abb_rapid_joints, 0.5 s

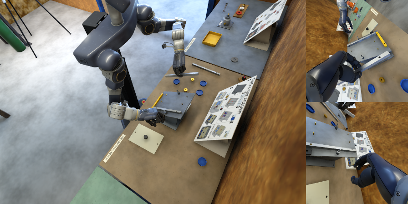R joints 107 22 -53 128 75 -96 -63, 360 -327 181, 49 -9 -87, 64 71 30, 31, tips 15 24 125, 24 70 126, 6 69 126, -10 41 66, -22 39 60. L joints 51 67 -79 127 72 -65 -24, 377 36 190, 38 -8 -92, -2 100 -10, 7, tips 15 -35 124, 24 -57 126, 7 -57 125, -10 -43 56, -22 -42 51. Torso joints 620. Base. Camera 551 -664 1008, -27 46 -84, 92 37 -10
T_ROB_R: MoveAbsJ [106.9,21.5,-53.1,128.4,74.7,-95.7,-63.2], vmax, fine, tool0;
T_ROB_R: g_MoveTo 30.9;
T_ROB_R: Set_thumb [14.9,23.8,124.8];
T_ROB_R: Set_index [24.3,69.9,125.9];
T_ROB_R: Set_middle [6.3,69.4,125.7];
T_ROB_R: Set_ring [-9.9,40.6,65.9];
T_ROB_R: Set_little [-21.5,38.7,60.0];
T_ROB_L: MoveAbsJ [50.7,66.7,-78.8,126.7,71.7,-65.2,-24.2], vmax, fine, tool0;
T_ROB_L: g_MoveTo 7.0;
T_ROB_L: Set_thumb [15.3,-35.1,124.2];
T_ROB_L: Set_index [24.1,-56.7,125.8];
T_ROB_L: Set_middle [7.1,-57.4,125.1];
T_ROB_L: Set_ring [-9.8,-42.9,55.6];
T_ROB_L: Set_little [-21.8,-41.6,51.2];
Set_torso [619.6];
Set_base [0.0,0.0,0.0];

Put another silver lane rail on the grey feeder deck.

T_ROB_R: MoveAbsJ [106.9,21.5,-53.0,128.2,74.8,-95.7,-63.3], vmax, fine, tool0;
T_ROB_R: g_MoveTo 30.4;
T_ROB_R: Set_thumb [15.1,23.4,124.8];
T_ROB_R: Set_ring [-9.9,40.7,65.1];
T_ROB_R: Set_little [-21.3,38.7,60.0];
T_ROB_L: MoveAbsJ [41.6,67.5,-79.3,127.0,65.0,-65.3,-17.9], vmax, fine, tool0;
T_ROB_L: g_MoveTo 0.0;
T_ROB_L: Set_thumb [17.0,-52.1,117.9];
T_ROB_L: Set_index [22.1,-47.6,122.7];
T_ROB_L: Set_middle [6.2,-50.7,121.8];
T_ROB_L: Set_ring [-9.9,-43.1,55.1];
T_ROB_L: Set_little [-21.1,-40.8,51.1];
